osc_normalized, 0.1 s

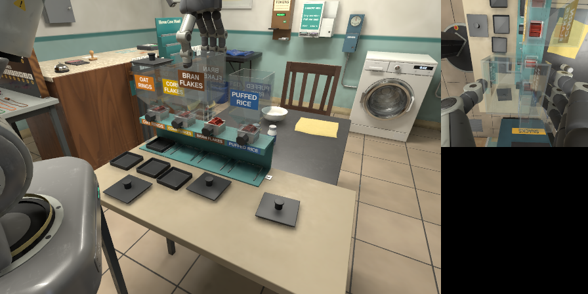R 474 405 398, -1 0 -100, 80 59 -1, 101, tips 0 -63 176, 30 62 178, 0 62 178, -30 61 178. Base. Camera 224 -300 512, 35 80 -48, 91 -40 0

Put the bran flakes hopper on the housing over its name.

[0.090, 0.063, -0.061, -0.006, -0.011, 0.014, -0.13, 0.000, 0.000, 0.000, 0.000, 0.000, 0.000, 0.000, 0.000, 0.000, 0.000, 0.000, 0.000, 0.000, 0.000, 0.000]
